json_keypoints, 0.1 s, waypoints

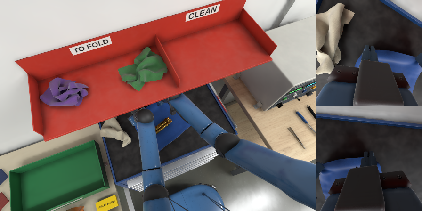R 723 -12 41, 47 15 -87, 30 -95 0, 4. L 668 146 42, 48 16 -86, 30 -95 -1, 4. Base. Camera 238 157 991, 42 -14 -90, -37 -93 -2
{"right": {"points": [666.6, -30.6, 145.4, 719.8, -1.0, 41.3, 727.0, -23.5, 41.2]}, "left": {"points": [610.2, 127.0, 145.3, 671.3, 134.5, 41.6, 664.1, 157.3, 41.7]}, "base": [0.0, 0.0, 0.000]}

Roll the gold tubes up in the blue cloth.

{"right": {"points": [666.0, -30.7, 146.1, 719.4, -1.1, 42.1, 726.5, -23.7, 42.1]}, "left": {"points": [609.3, 126.6, 146.0, 670.6, 134.0, 42.3, 663.2, 157.3, 42.5]}}
